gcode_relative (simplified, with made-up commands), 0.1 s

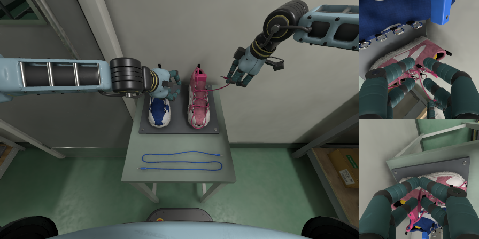R 561 -194 1005, 24 18 -95, -95 25 -19, 0, tips 19 -6 130, 19 6 130, -19 9 131, -19 -9 131. L 537 22 995, 59 -42 -69, 72 -12 69, 12, tips 19 14 131, 19 -14 131, -19 -14 131, -19 14 131. Base. Head 0 55. Camera 141 -1 1371, 56 0 -83, 0 -100 0

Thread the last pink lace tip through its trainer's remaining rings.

T1 G91 G1 X4.7 Y5.3 Z-12.1 A0.5 B-2.0 C1.2 S0.1
T2 G91 G1 X2.8 Y-19.0 Z1.2 A-2.0 B0.7 C-0.6 S11.9
